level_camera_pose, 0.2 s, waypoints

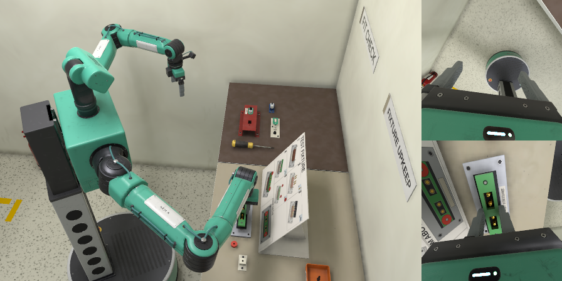R 107 1378 959, -1 100 0, -99 -1 12, 27. L -178 1209 1554, 0 100 0, 39 0 -92, 110. Base. Camera 1437, -1 71 70, 100 2 0
R527844490499600500401499512027 L456802638500600500539500408110 B500500500

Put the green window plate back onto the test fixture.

R527846490499600500401499512016
